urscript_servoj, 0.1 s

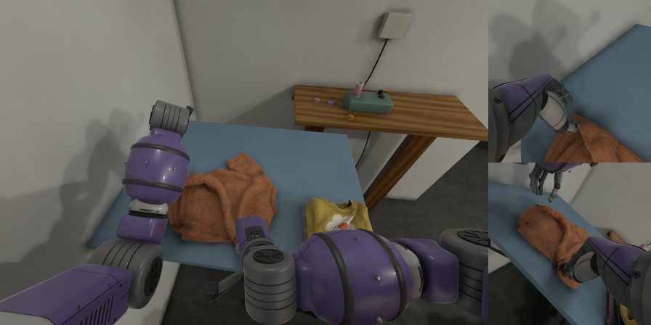R joints 73 25 -99 127 4 -92 87, 341 33 42, 8 2 -100, 96 27 8, 0, tips 13 53 120, 23 50 126, 3 47 125, -13 47 122. L joints 51 4 0 89 -26 -111 75, 519 288 59, 1 -16 -99, -5 -99 16, 43, tips 15 -18 124, 21 -76 125, 4 -75 125, -13 -76 122. Torso joints 459. Base. Head 8 48. Camera 152 11 544, 66 9 -74, 14 -99 0
servoj([1.2723, 0.4325, -1.7222, 2.2235, 0.0750, -1.5985, 1.5205]) # right
rq_move(255) # right
set_thumb([0.013, 0.053, 0.120]) # right
set_index([0.023, 0.050, 0.126]) # right
set_middle([0.003, 0.047, 0.125]) # right
set_ring([-0.013, 0.047, 0.122]) # right
servoj([0.8818, 0.0701, 0.0026, 1.5516, -0.4533, -1.9406, 1.3034]) # left
rq_move(142) # left
set_thumb([0.015, -0.018, 0.124]) # left
set_index([0.021, -0.076, 0.125]) # left
set_middle([0.004, -0.075, 0.125]) # left
set_ring([-0.013, -0.076, 0.122]) # left
set_torso([0.459])
set_base([0.000, 0.000, 0.0000])
set_head([0.1388, 0.8361])

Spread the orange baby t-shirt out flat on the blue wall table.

rq_move(254) # right
set_thumb([0.021, 0.083, 0.099]) # right
set_index([0.018, 0.022, 0.110]) # right
set_middle([0.006, 0.034, 0.118]) # right
set_ring([-0.013, 0.048, 0.122]) # right
servoj([0.9016, 0.0456, 0.0323, 1.5141, -0.4822, -1.9668, 1.3756]) # left
